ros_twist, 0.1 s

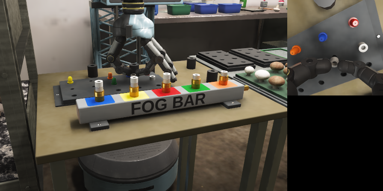R 644 -118 39, 1 0 -100, 42 91 0, 9, tips 0 -18 158, 30 116 164, 0 14 160, -30 116 164. Camera 1384 -299 293, -89 25 -39, 27 96 0

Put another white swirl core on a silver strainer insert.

twist: {linear: {x: 0.110, y: 0.074, z: 0.147}, angular: {x: 0.00, y: 0.00, z: 0.00}}
gripper: {position: 0.000}
thumb: {thumb_x: 0.000, thumb_y: 0.000, thumb_z: 0.000}
index: {index_x: 0.000, index_y: -0.024, index_z: 0.007}
middle: {middle_x: 0.000, middle_y: 0.000, middle_z: 0.000}
ring: {ring_x: 0.000, ring_y: -0.026, ring_z: 0.008}
